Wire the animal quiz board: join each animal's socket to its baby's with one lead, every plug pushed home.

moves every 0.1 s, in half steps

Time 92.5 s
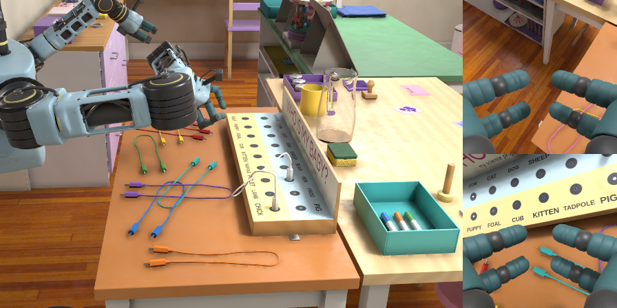C525 R495633592557578525495534406019t519482608i519517608m481517608r481482608e473590502 L433613722558564549564500424018t519517609i519483609m481483609r481517609e343621671

R485496500509552549500t500503499i500496498m500495498r500505498
R488496501506558546500t500499502i500502502m500502502r500498502
R486498504503562541500m500502502
R487498506502564537500
R487498507500566533500
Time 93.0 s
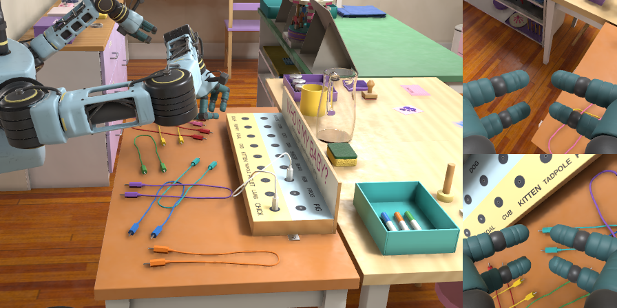C525 R492633593536593510448529420018t519483609i519517608m481517608r481483608e473590511 L433613722558564549564500424018t519517609i519483609m481483609r481517609e343621671

R487498507501566529500
R489498507503568526500
R489498507502568522500e489498542
R489498507504570522500e489498538
R491502506503570520500e490502532
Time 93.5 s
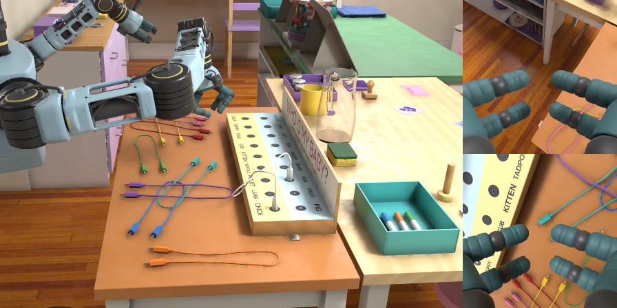C525 R489633594520598498413517454018t519483609i519517609m481517609r481482609e471590520 L433613722558564549564500424018t519517609i519483609m481483609r481517609e343621671

R491504506505572517500e492506531
R495508503507572517500e495510520
R495514503508572514500
R496520501510572514500
R496530499509570512500
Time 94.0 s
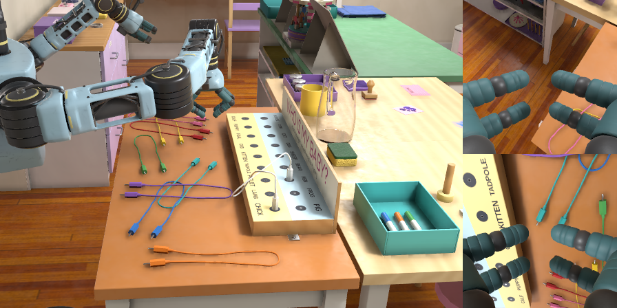C525 R488635596506600496400506504018t519483609i519517609m481517609r481482609e470592524 L433613722558564549564500424018t519517609i519483609m481483609r481517609e343621671

R498552499509562510500
R499574498508552508500
R499564496505534505500
hold
hold
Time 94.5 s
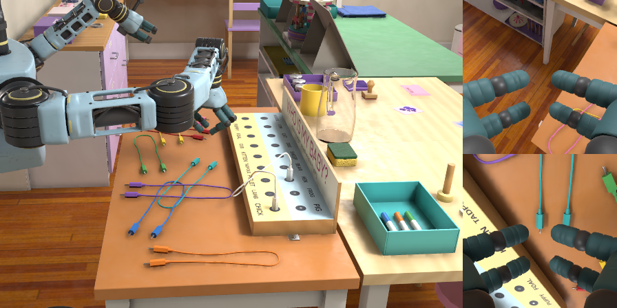C525 R488646596500600499407500537018t519483609i519517609m481517609r481482609e471599522 L433613722558565549564500424018t519517609i519483609m481483609r481517609e343621671

hold
hold
hold
R497532490
R494564485e504522484
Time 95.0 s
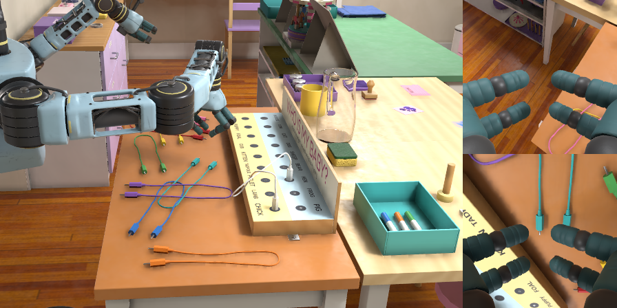C525 R487648596500600500407500537018t519483609i519517609m481517609r481482609e471600521 L433613722558564549564500424018t519517609i519483609m481483609r481517609e343621671

R492592479
R493598481502500499500
R493602483
R494598487
R495582491
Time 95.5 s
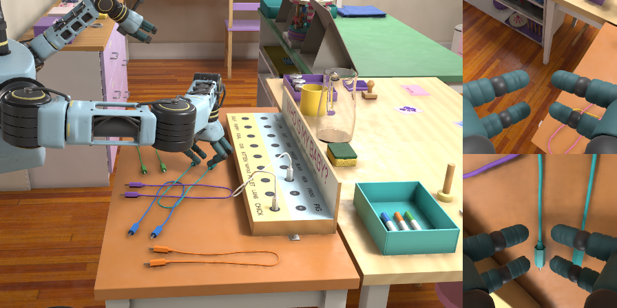C525 R486669593500600500407500537018t519483609i519517609m481517609r481482609e472608517 L433613722558564549564500424018t519517609i519483609m481483609r481517609e343621671

R497560495
R499540496
R499526496
hold
hold
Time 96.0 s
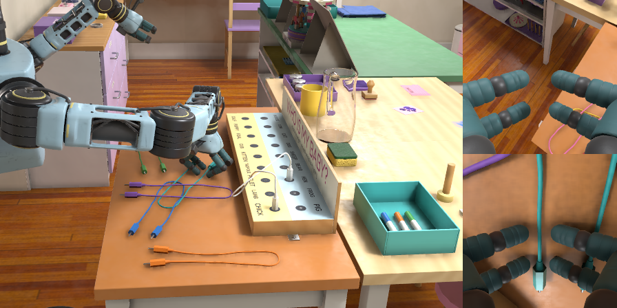C525 R486675592500600500407500537018t519483608i519517608m481517608r481482608e471612517 L433613722559564549564500424018t519517609i519483609m481483609r481517609e343621671

Rt500504501i500496501m500496501r500504501
hold
Rt500504501i500496501m500496501r500504501
Rt500504501i500496501m500496501r500504501
Rt500504501i500496501m500496501r500504501
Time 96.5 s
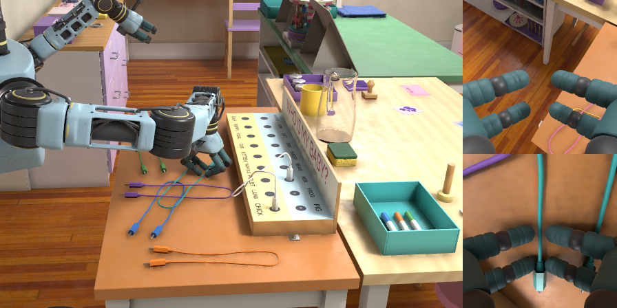C525 R486675592500600500407500537009t519488608i519513608m481513608r481487608e471612517 L433613722559564549564500424018t519517609i519483609m481483609r481517609e343621671

Rt500504501i500496501m500496501r500504501
Rt500504501i500496501m500496501r500504501
Rt500504501i500496501m500501501r500502501
Rt500504501i500496501r500499501
Rt500504501i500496501
Rt500504501i500496501
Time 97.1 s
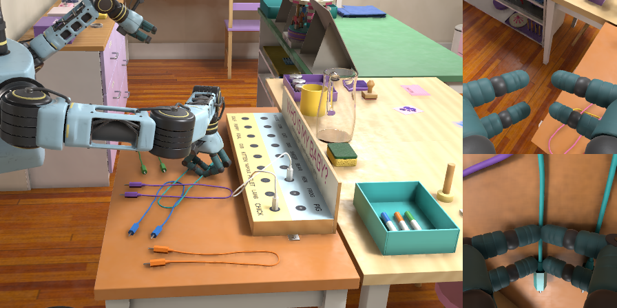C525 R486675592500600500407500537000t519494609i519508609m481510609r481490609e471612517 L433613722559564549564500424018t519517609i519483609m481483609r481517609e343621671

Rt500501500i500499500m500499500r500501500
Rt500502498i500496497m500495498r500505498
Rt500505496i500492494m500492495r500509495
Rt500506495i500490493m500490493r500510493
Rm500491494r500509494
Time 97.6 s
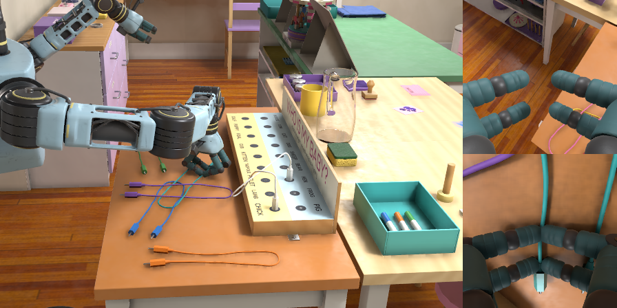C525 R486675592500600500407500537000t519495608i519507608m481509608r481492608e471612517 L433613722559564549564500424018t519517609i519483609m481483609r481517609e343621671

R499506498
R499502498
R499496498
R499486498
R499470498
R499450498t500505497i500492495m500493496r500507496
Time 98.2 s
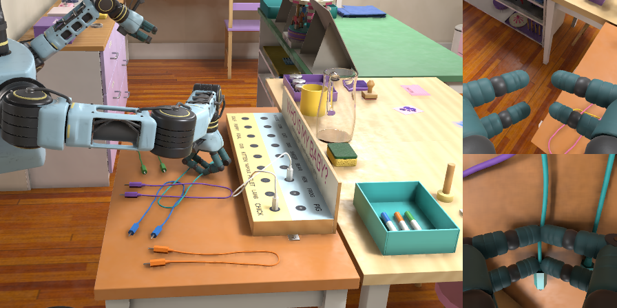C525 R486673592500600500407500537000t519495608i519507608m481508608r481492608e472611517 L433614722558565549564500424018t519517609i519483609m481483609r481517609e343621671

R497448497t500503499i500495498m500496498r500504498
R497464497i500496498m500497498r500503498
hold
Ri500495497
hold
hold
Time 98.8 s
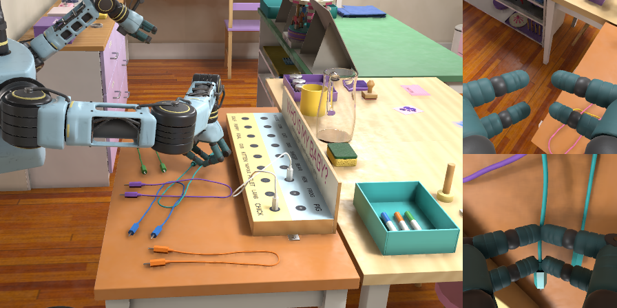C525 R486667592500600500407500537000t519495609i519507609m481509608r481491609e472609517 L433613722558565549564500424018t519517609i519483609m481483609r481517609e343621671

R499452498497486497500e501474510
R502410499494472493500e501450512
R502390501489452489500
R503404503487442483500m500496497r500505497
R506420507487434481500t500504497i500494496m500495497
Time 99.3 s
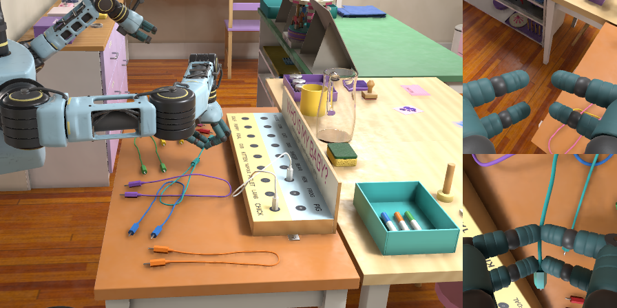C525 R486655592504600497402505521000t519495609i519507609m481509608r481491609e472601519 L433613722558564549564500424018t519517609i519483609m481483609r481517609e343622671

R510432508486432479500i500493495m500494496r500506496
R515438509488432476500t500505496i500492494m500493495r500507495
R517442510489432474500t500506495i500491493m500492494r500508494
R522448511493432473500i500490492m500491493r500509493
R524452514494432470500e498466492
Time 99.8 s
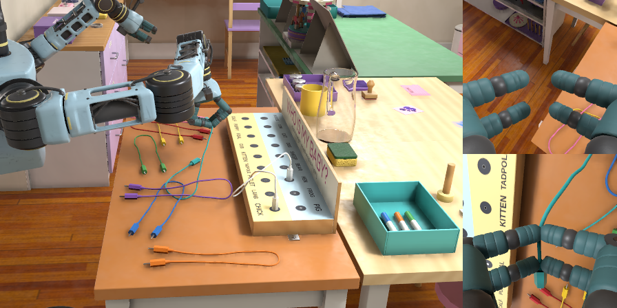C525 R490640595525597495408522468000t519495609i519507609m481508608r481492608e471593521 L433613722558564549564500424018t519517609i519483609m481483609r481517609e343622671

R529456515496434470500t500505496i500492494m500493495r500507495
R531462517496436468500t500503498i500495497m500497498r500504498
R532466518497436466500i500496497r500503498
R534474520500436463500
R535478522501438458500
